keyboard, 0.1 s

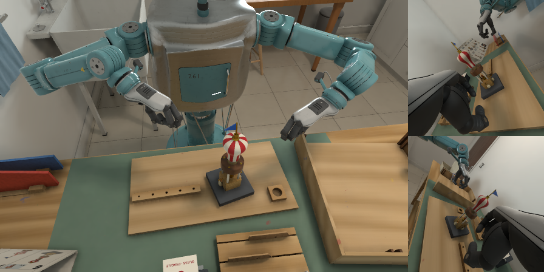R -102 485 450, 22 97 -14, 82 -26 -50, 13, tips 17 27 106, 17 67 108, 6 44 74. L 240 528 442, -24 97 -9, 80 25 54, 13, tips 18 -27 107, 17 -67 108, 7 -44 74. Base. Camera 668, -1 76 65, 100 1 0

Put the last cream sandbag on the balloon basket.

L> d1 f2 w1 k1 e1
